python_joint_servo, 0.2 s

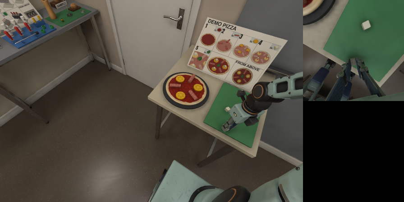R joints 22 33 28 126 -31 29 -18, 411 16 38, -1 0 -100, 74 -67 -1, 18. Torso joints 409. Base. Camera -22 175 673, 46 31 -83, 56 -83 0
arm.servo_j([0.388, 0.568, 0.491, 2.196, -0.545, 0.505, -0.309])
arm.gripper.move(0.018)
torso.move(0.409)
base.move(0.000, 0.000, 0.000)

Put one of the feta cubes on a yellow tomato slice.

arm.servo_j([0.393, 0.561, 0.498, 2.197, -0.539, 0.512, -0.314])
arm.gripper.move(0.016)
